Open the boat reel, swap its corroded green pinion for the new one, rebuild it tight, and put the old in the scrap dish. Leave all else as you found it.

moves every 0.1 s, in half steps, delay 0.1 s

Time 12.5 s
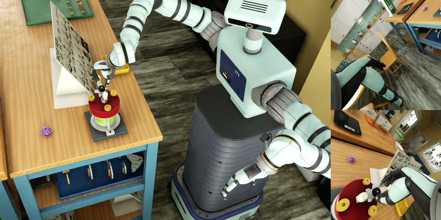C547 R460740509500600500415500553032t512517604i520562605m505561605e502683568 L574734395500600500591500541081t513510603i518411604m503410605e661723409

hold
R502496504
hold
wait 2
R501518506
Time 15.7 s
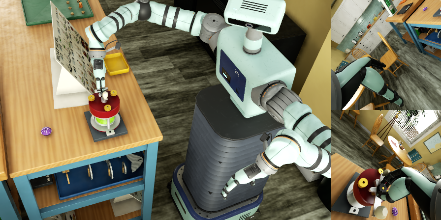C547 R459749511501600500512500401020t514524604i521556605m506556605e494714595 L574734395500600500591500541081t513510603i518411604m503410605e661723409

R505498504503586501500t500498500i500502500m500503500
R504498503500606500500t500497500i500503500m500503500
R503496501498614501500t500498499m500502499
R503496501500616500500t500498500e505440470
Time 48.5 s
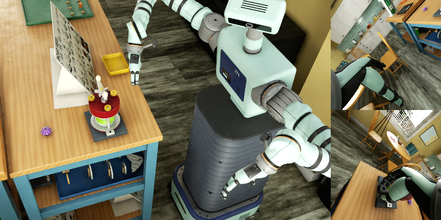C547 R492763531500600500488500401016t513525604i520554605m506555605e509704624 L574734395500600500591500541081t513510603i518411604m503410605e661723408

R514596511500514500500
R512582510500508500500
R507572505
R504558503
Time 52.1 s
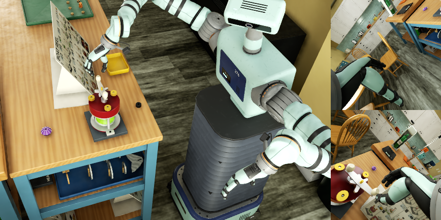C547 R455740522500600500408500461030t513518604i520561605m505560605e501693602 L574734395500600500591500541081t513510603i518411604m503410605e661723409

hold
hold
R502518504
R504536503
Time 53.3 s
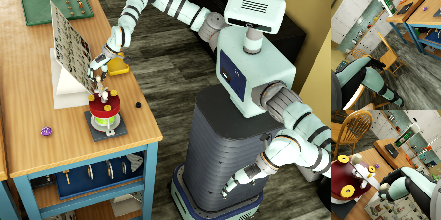C547 R455750522500600500408500461012t513527604i520552605m505551605e500697602 L574734395500600500591500541081t513510603i518411604m503410605e661723409

Rt501508498i499494499m500494499
Rt501514496i499493498m500493497
Rt501511497i499495499m500495498
Rt501510497i499495498m500495497
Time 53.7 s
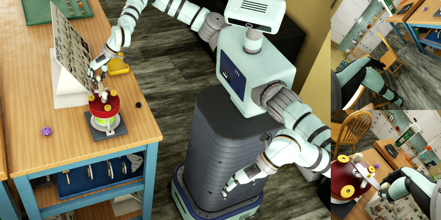C547 R455750522500600500408500461007t513529604i520550605m505548605e500697602 L574734395500600500591500541081t513510603i518411604m503410605e661723409

Rt501510497i499494498m500494497
hold
R502492504t501511496m499493497
R502468504t501512496
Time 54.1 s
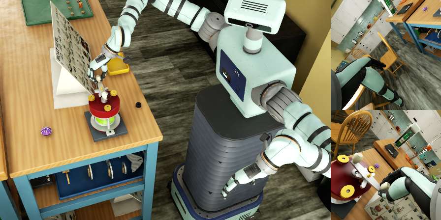C547 R455750522500600500408500461007t513529604i520549605m506548605e500697602 L574734395500600500591500541081t513510603i518411604m503410605e661723409

R505444502i499494498
R525440501i499493498
R549452499
R564472498500498500500
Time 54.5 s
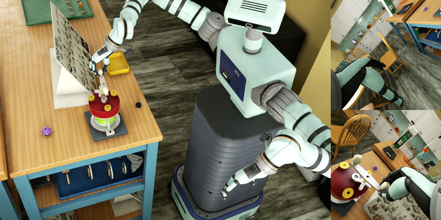C547 R460739521500600500408500461007t513529604i520549605m505548605e502692603 L574734395500600500591500541081t513510603i518411604m503410605e661723409

R573494498
R573514498
R568530496499498498500
R555546498e497504495
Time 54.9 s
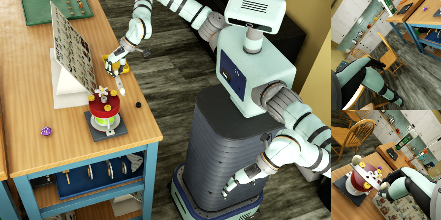C547 R476742520499600500408499460007t513529604i520549605m505548605e503690605 L574734395500600500591500541081t513510603i518411604m503410605e661723409

R545558499499498498500
R536564499500496500500
R531566500
R532568501
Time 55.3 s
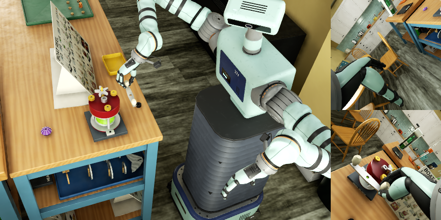C547 R484756519499600500409499458007t513529604i520549605m505548605e501694602 L574734395500600500591500541081t513510603i518411604m503410605e661723408

R530568502499498498500
R530568500
R530568500500498500500
R530568500
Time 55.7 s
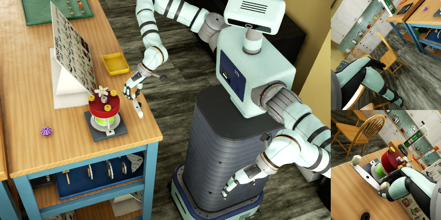C547 R491772519500600500410500457007t513529604i520549605m505548605e497702598 L574734395500600500591500541081t513510603i518411604m503410605e661723409

R525568501500498500500
R516564501
R508560503e492540484
R504548503e494532489
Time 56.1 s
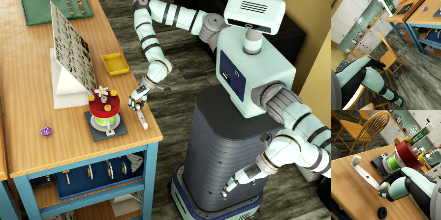C547 R494787519500600500410500456007t513529604i520549605m505548605e494712594 L574734395500600500591500541081t513510603i518411604m503410605e661723409

R504536503e495524491
R502518504e498516496
Rt500509497i499494498m500495498
R501498502t500503499i500498499m500498499
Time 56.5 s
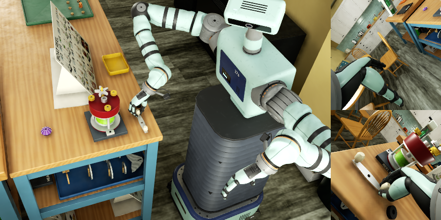C547 R495793519500600500410500456006t513530604i520549605m505548605e494716593 L574734395500600500591500541081t513510603i518411604m503410605e661723409

R501498502500502500500t500499500i500501500m500501500
Rt501499500i500502500
Rt501498500i500503500m500502500
Rt501498500i500503500m500503500
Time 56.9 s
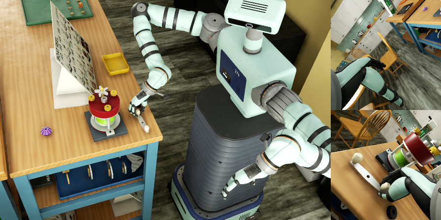C547 R495793519500600500410500457010t513527604i521551605m505549605e493716592 L574734395500600500591500541081t513510603i518411604m503410605e661723409

Rt500494500i500507500m500508500
Rt500490500i500509500m500510500
Rt500492500
Ri499504500
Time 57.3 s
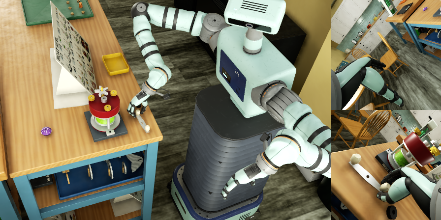C547 R495793519500600500410500457027t513519604i521559605m505559605e493716592 L574734395500600500591500541081t513510603i518411604m503410605e661723409

R501486502
R501456502
R499426503500504500500t500496500i500505500m500505500
R489400501500512500500t500494500i500506500m500507500
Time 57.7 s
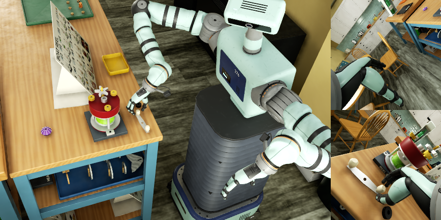C547 R494784519500600500409500458031t513517604i520561605m505561605e494710594 L574734395500600500591500541081t513510603i518411604m503410605e661723409

R478386498500522500500
R469384496500532500500i500503500e520418492
R461382493500540500500
R458382493500542500500
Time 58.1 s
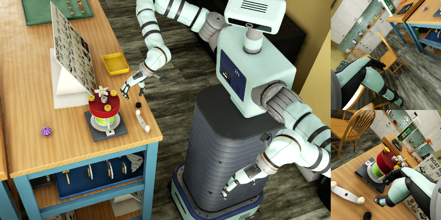C547 R487758517500600500402500480042t513512604i520566605m505567605e499692593 L574734395500600500591500541081t513510603i518411604m503410605e661723409

R453388493500542500500
R442400492500544500500
R427420490500544500500
R417454487501540502500
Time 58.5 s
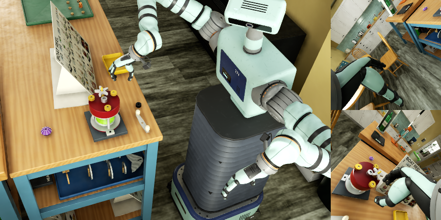C547 R474737515501600500401501514042t513512604i520567605m505567605e503681586 L574734395500600500591500541081t513510603i518411604m503410605e661723409

R418490489501532502500
R435520491501522502500
R460536496501514502500
R482538500499506503500
